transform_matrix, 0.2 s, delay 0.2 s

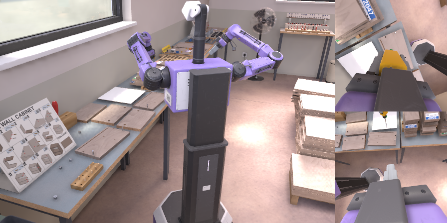R 460 -270 1175, 32 60 -73, 88 -47 0, 0. L 652 104 1057, 7 -26 -96, -96 -29 1, 46. Base. Camera -1394 624 1663, 87 -27 -42, -30 -96 1
right matrix: 0.341 0.883 0.324 0.460 0.644 -0.470 0.603 -0.270 0.685 0.003 -0.729 1.175; gripper: 0.000
left matrix: 0.285 -0.956 0.074 0.652 -0.920 -0.294 -0.260 0.104 0.271 0.006 -0.963 1.057; gripper: 0.046
base: 0.000 0.000 0.000

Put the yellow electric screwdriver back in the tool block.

right matrix: 0.341 0.882 0.324 0.460 0.645 -0.470 0.602 -0.269 0.684 0.004 -0.729 1.176
left matrix: 0.284 -0.956 0.075 0.651 -0.919 -0.294 -0.261 0.106 0.272 0.005 -0.962 1.059; gripper: 0.036
base: 0.000 0.000 0.222
